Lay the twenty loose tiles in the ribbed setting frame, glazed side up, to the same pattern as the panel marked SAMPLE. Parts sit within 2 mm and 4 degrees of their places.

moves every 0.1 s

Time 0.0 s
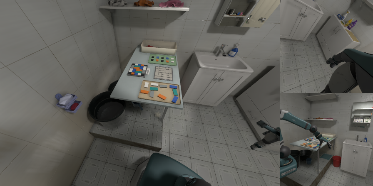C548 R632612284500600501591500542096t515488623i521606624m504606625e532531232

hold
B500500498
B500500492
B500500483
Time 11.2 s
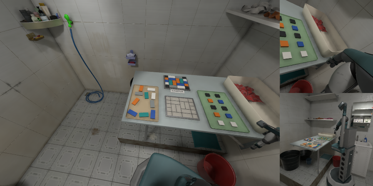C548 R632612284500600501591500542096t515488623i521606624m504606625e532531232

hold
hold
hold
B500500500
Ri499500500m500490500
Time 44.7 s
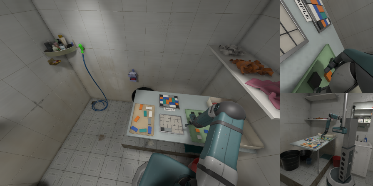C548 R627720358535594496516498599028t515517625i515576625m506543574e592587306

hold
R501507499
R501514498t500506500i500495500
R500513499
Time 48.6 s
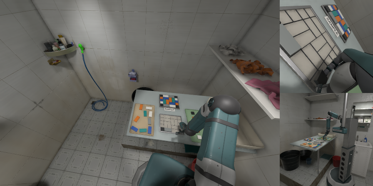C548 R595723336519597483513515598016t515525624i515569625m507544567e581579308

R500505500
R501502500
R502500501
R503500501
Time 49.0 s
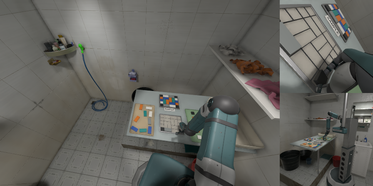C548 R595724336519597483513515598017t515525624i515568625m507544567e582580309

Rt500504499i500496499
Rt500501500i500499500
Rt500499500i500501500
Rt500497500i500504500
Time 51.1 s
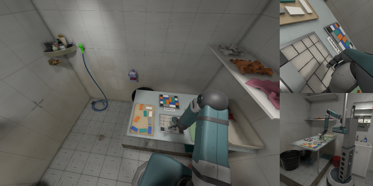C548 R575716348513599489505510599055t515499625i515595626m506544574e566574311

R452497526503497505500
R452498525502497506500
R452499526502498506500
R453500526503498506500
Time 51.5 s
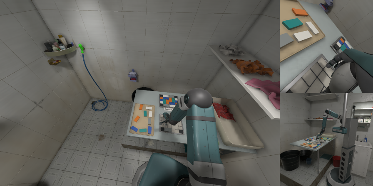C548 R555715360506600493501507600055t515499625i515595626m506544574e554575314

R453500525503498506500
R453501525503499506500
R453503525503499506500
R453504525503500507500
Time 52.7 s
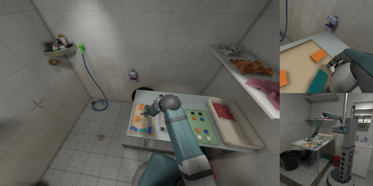C548 R511720385485599501499498600055t515499625i515595626m506544574e531589319

hold
R500507501
R499514502500501501500t500504500i500496500
R500513502
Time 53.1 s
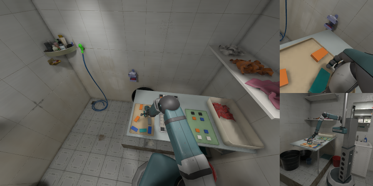C548 R511724385484599501500499600052t515501625i515593626m506544574e530592320

R500509501t500504500i500496500
Rt500504500i500496500
Rt500504500i500496500
Ri500496500
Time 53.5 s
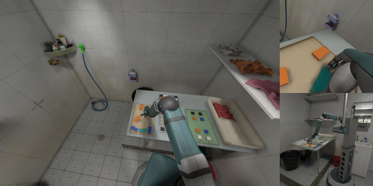C548 R511725386484599502500498600045t515505625i515587626m506544574e530594320

Rt500504500i500496500
Rt500499500i500501500
Rt500503500i500497500m500500499
Rt500505500i500495500m500500497
hold
Rt500506500i500494500m500500497
Rm500500497
Rm500500497
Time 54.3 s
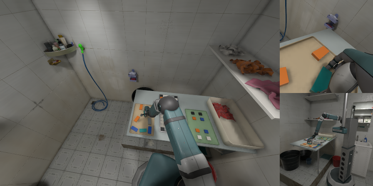C548 R511725386484599502500498600044t515506624i515586625m506544570e530594320

R500499499m500500497
R500493499
R501487499m500500497
R507483496
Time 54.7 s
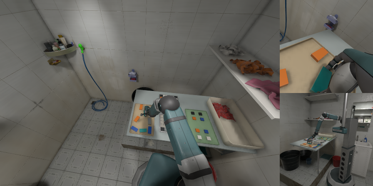C548 R511723385484599502500498600044t515506624i515586625m506544567e530592319

R514481492499501499500
R524482486498501497500
R534485480497501496500
R540490476496502495500
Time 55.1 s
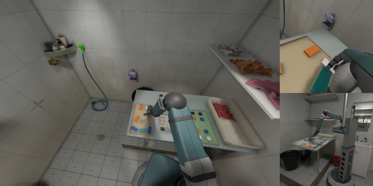C548 R521715379488599500501500600044t515506624i515586625m506544566e535582317

R543494474496502495500
R544497474496503496500
R544499474496503496500
R544502474496503496500
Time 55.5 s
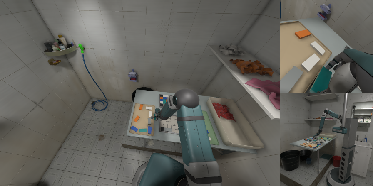C548 R539714368494600495506506600044t515506624i515586625m506544566e545576315

R545504474496504496500
R543507476496504497500
R538509479496504497500
R529510484497503498500
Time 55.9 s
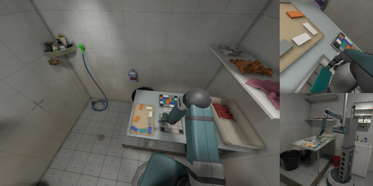C548 R556716357498599490512511599044t515506624i515586625m506544566e555575314

R520509489498502498500
R511505494
hold
R502500499
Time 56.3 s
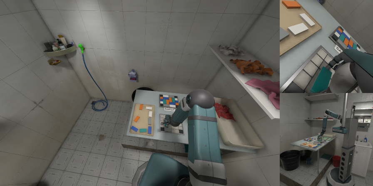C548 R561719354499599488514512598044t515506624i515586625m506544566e559577315

hold
hold
R499503501
R499506501501500500500
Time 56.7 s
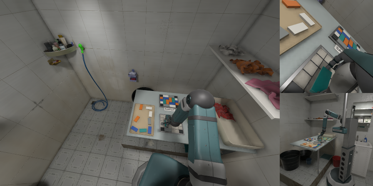C548 R561720354499599488514512598044t515506624i515586625m506544566e559577315

R499507500
R500508500
R500507500
R500504500
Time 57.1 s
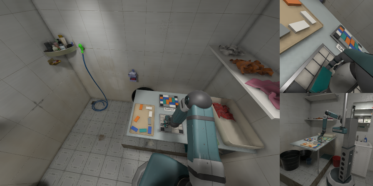C548 R561723354499599489514511598044t515506624i515586625m506544566e559580316

R499502501
R498500502
hold
R499500501t500504500i500496500
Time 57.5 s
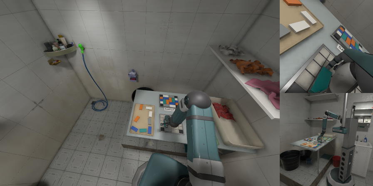C548 R560723355499599489514511598044t515506624i515586625m506544566e559581317

Rt500501500i500499500
R499500500t500499500i500501500
R499500500500500500500t500497500i500504500
Rt500497500
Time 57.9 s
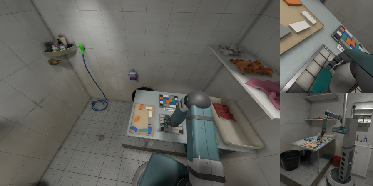C548 R560723355499599489514511598046t515504624i514588625m506544566e558581317

hold
Rt500499500i500502500m500500503
Rm500500506
Ri501501500m500500506
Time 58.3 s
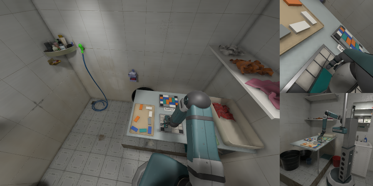C548 R560723355499599489514511598049t515503624i514591625m506544568e558581317

Rm500500505
Rm500500503
R500499500m500500502
R500494500
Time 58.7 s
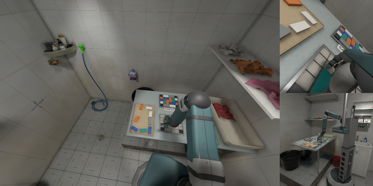C548 R560723355499599489514511598050t515503624i515591625m506544573e558581317

R499489500t501505500i500494500m500500501
R496488503500497499500t501502500i500498500
R491490507501493497500t501506500i500494500m500500498
R486492510501489495500t500504500i500495500m500500501
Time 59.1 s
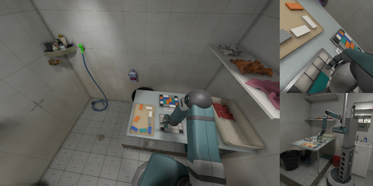C548 R558719356501599489509511599045t515506624i515587625m506544574e557577315

R482493513502486494500t500504500m500500501
R479494515502484494500t500504500i500496500m500500501
R478495515502484493500t500504500
R478496514503484493500t500501500i500498500
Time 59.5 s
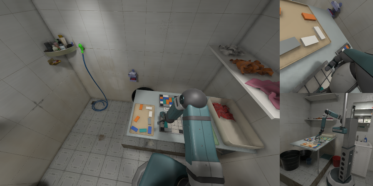C548 R551716363513599493487508599037t515511624i515582625m506544574e551576315

R479498514504484493500t500505500i500494500m500500498
R478499513504485493500t500501500i500498500m501500500
R478499514505485493500t500505500i500495500m500500498
R478500514506485493500t500499500i500503500m500500501
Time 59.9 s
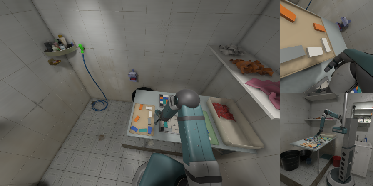C548 R543715368522597502468505594032t515514624i515578625m507544573e544578316

R479502513506485493500t500499500
R479503513506485493500
R479503512507486493500
R480504512508486493500
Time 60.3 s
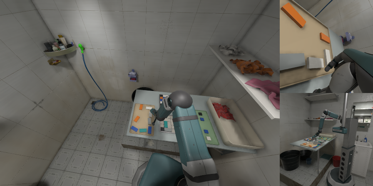C548 R534716375532593519446502584034t515513624i515581625m506544574e539581317

R481506511508486492500
R482507511509487493500
R484508509508489494500
R487507507507492495500
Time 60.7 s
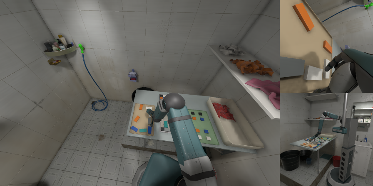C548 R527719381537586536431499572034t515513624i515581625m506544574e534587319

R492505504505494497500
R496503502503497498500
hold
R499500500
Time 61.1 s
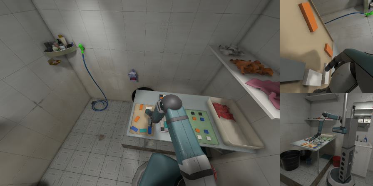C548 R525720383538582542427498568034t515513624i515581625m506544574e532590319

hold
R500501499
R500507500
R500513501t500505500i500495500
R500513501
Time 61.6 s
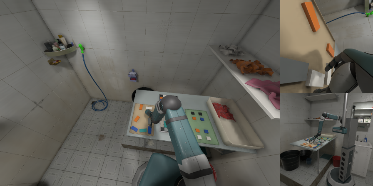C548 R525723383538583542427498568033t515514624i515580625m506544574e532593320

R500508500t500505500i500495500
R500504499t500504500i500495500
Rt500504500i500495500
Rt500504500i500495500
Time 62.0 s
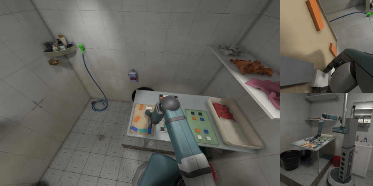C548 R525725383538582542427498568025t515519625i515574626m506544574e532595321

Rt500501500i500499500
Rt500504499i500496499m500500499
Rt501503499i500497499m500500497
R500500500499501501500t500504499i500495499
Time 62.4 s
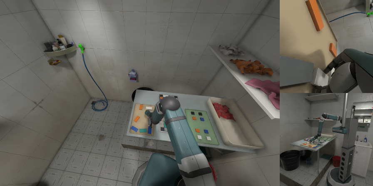C548 R525725383538582542427498568021t515521624i515571625m506544573e532595321

R500499501497503503500m500500497
R501498501495506505500t500503500m500500497
R501498502494509507500
R501498502492511509500m500500498
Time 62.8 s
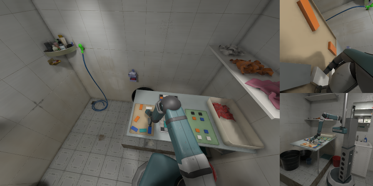C548 R525725383535588534433498574020t515522624i515570625m506544569e533594321

R501499502492512510500t500503500
R501499502493512510500
R502499502493513510500i500497500
R502499501494513510500
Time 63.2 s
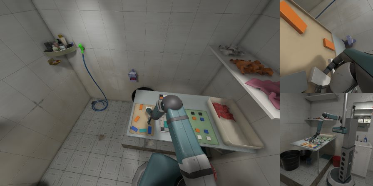C548 R525725383526595518448498586020t515522624i515570625m506544568e534592320

R502499501495513510500
R501499501495514510500t501504499i501496499
R501499501496514510500
R502500501496514510500
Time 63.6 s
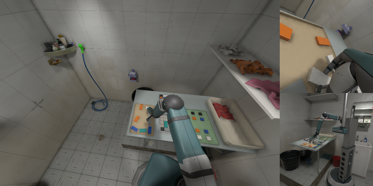C548 R525725383513599507467498595019t515523624i516569625m506544568e535592320

R503500501497514510500
R503500500498513509500
R502500500499511508500
R501498500499509507500t500504500i500496500m500500499
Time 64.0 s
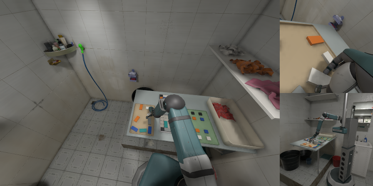C548 R525725383500600502487498599019t515523624i516569625m506544568e537592321

R501493500499505504500
R502487499
R506483495499501500500t499505499i500495499
R513481490499503500500t499506499i500494499
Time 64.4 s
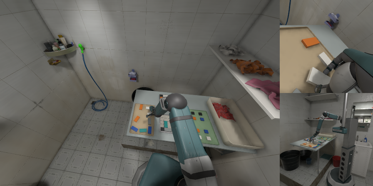C548 R526720382497600501492499600018t515523624i515569626m506544567e538587319

R524484481498505500500
R533487474497507500500m500501499
R539490470496508500500i501493499
R541494469495509500500
